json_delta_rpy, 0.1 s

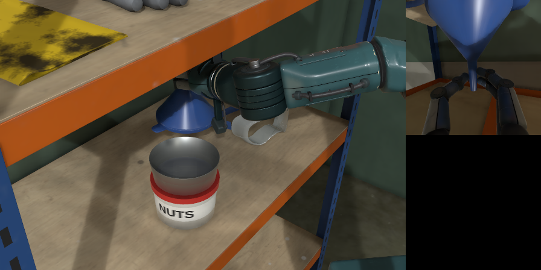R 414 389 250, 88 36 -29, -38 93 0, 12, tips 0 -14 122, 10 11 123, -10 12 123. Camera -325 445 620, 82 -9 -56, -11 -99 1

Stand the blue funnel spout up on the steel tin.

{"arm": {"position": {"x": -16.5, "y": 0.5, "z": -0.5}, "rotation": {"roll": -0.3, "pitch": 0.3, "yaw": -0.9}, "grip": 0.00}}
